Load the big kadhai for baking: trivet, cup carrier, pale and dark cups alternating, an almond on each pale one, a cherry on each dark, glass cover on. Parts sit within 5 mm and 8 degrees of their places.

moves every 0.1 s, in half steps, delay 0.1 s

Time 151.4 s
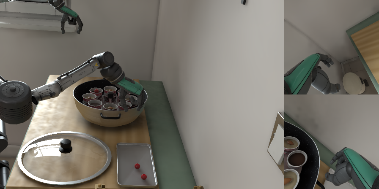C525 R505651546507600502598493518017t515525624i515569625m506544574r490540566l478539560e421619478 L418633718500600500407500464062t515492625i524414626m507415625r490459566l479461559e313602702

R518526393
R517530394
R518534397499498502500
R518538402
R516540408
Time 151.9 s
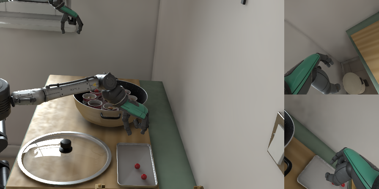C525 R510659518506600502598493519017t515525624i515569625m506544574r490540566l478539560e411612467 L418633718500600500407500464062t515492625i524414626m507415625r490459566l479461559e313602702

R512536426
R507530448
R503518474
hold
R500500500
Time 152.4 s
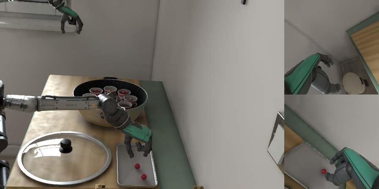C525 R513668501506600502598494519017t515525624i515569625m506544574r490540566l478539560e408611465 L418633718500600500407500464062t515492625i524414626m507415625r490459566l479461559e313602702

hold
R500502500
R497520501501502498500
R497540501t500504500i500498500
R498546499t500506500i500496500
R500538500i500496500
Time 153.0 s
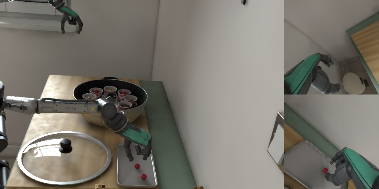C525 R513672501507600502598493518016t515525625i515569625m506544574r490540566l478539560e408612465 L418633718500600500407500464062t515492625i524414626m507415625r490459566l479461559e313602702

R500522500t500505500i500495500
R500508500t500504500i500495500
Rt500504500i500495500
Rt500501500i500499500
Rt500504499i500496499m500500499r500500499l501500499
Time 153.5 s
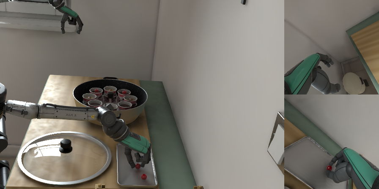C525 R513678501507600502598493518006t515532625i515563626m506544574r490540566l478539560e408613466 L418633718500600500407500464062t515492625i524414626m507415625r490459566l479461559e313602702

Rm500500497r500500497l501500497
Rt500506498i501494498
Rm500500497r500500497
Ri501495499m500500497r500501498l500501498
R499492502
R498480503
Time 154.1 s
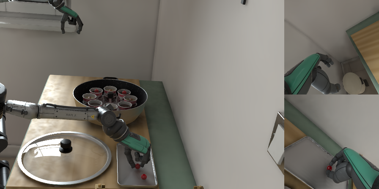C525 R513678501507600502598493518005t515533624i516562625m506544570r490540562l479539556e408613466 L418633718500600500407500464062t515492625i524414626m507415625r490459566l479461559e313602702

R493462512
R486450524
R473438542
R462434561
R454438573
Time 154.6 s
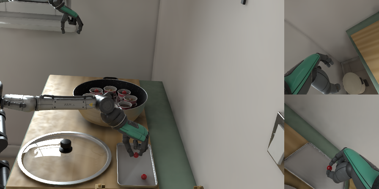C525 R510667506507600502598493518005t515533624i516562626m506544569r490541561l479540555e407609464 L418633718500600500407500464062t515492625i524414626m507415625r490459566l479461559e313602702

R450446579
R448454586
R446462589
R446466589500498500500
R445470588e522518515
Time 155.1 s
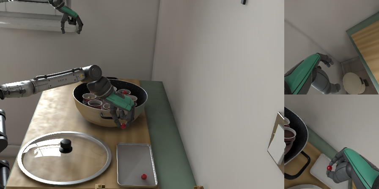C525 R496653528507600502598493518005t515533624i516562626m506544569r490541561l479540555e406607464 L418633718500600500407500464062t515492625i524414626m507415625r490459566l479461559e313602702

R443478592e531522522
R443482594
R443488594
R443492592t501504499m500500499r500500499
R445500588
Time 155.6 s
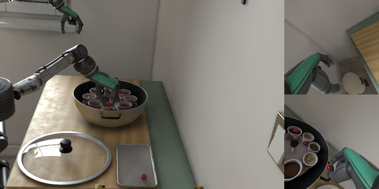C525 R481647552508600501598492519005t515533624i516562626m506544569r490541561l479540555e415614471 L418633718500600500407500464062t515492625i524414626m507415625r490459566l479461559e313602702

R448508583
R458514568
R470516548
R484512523
R496504507
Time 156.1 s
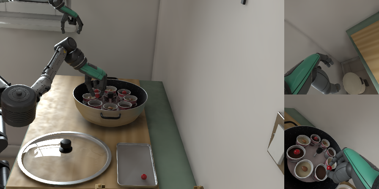C525 R469649572508600501598492519005t515533624i516562626m506544568r490541561l479540555e424624484 L418633718500600500407500464062t515492625i524414626m507415625r490459566l479461559e313602702

hold
hold
R498512499
R497524498499500502500
R498530496
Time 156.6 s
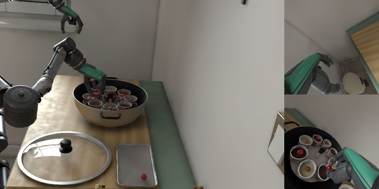C525 R468651572508600501598492519005t515533624i516562626m506544568r490541561l479540555e425625484 L418633718500600500407500464062t515492625i524414626m507415625r490459566l479461559e313602702

R499530497t501504499i500496499
R498526499t500501500i500499500e494500494
R500516500t500499500i500501500
Rt500499500i500501500
R500498500t500498500i500502500
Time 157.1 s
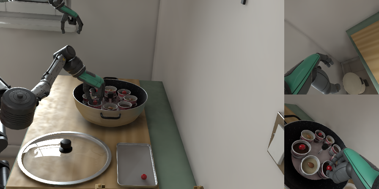C525 R468658572507600501598493519006t515532625i516563626m506544568r490541561l479540555e423626483 L418633718500600500407500464062t515492625i524414626m507415625r490459566l479461559e313601702

Rt500498500i500503500
Rt500498500i500502500m500500501r500500501
Rm500500502r500500502l500500502
Rt500499500m500499503l500499503
R500496500m500499503r500500502
R502480497m500500502r500500502
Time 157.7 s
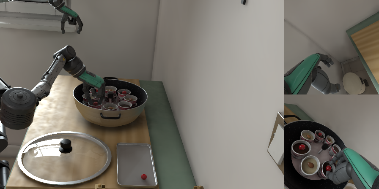C525 R468658572507600501598493519010t515530624i516566626m506544570r490541562l479540557e423626483 L418633718500600500407500464062t515492625i524414626m507415625r490459566l479461559e313602702

R507464488t500498500i499501500m500501502l500500501
R522458462t500495500i499504500r500500502
R537464436500502500500m500500502l500500501
R549478415
R555492405502502501500
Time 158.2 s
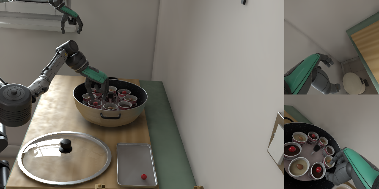C525 R473650565507600501598493519016t515525624i515569626m506544573r491541565l478539559e421621478 L418633718500600500407500464062t515492625i524414626m507415625r490459566l479461559e313602702

R557504401502504501500
R558512404500504500500
R558518404
R558522404501504498500
R555524405
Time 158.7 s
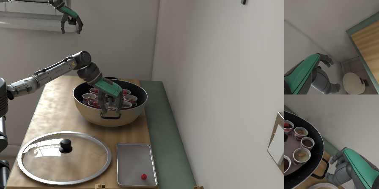C525 R488651539506600501598494516017t515524624i515569626m507543574r491541565l478539559e409610466 L418633718500600500407500464062t515492625i524414626m507415625r490459566l479461559e313602702

R555526405500504500500
R555528405
R556530407500504500500
R557530406
R554532406499504497500
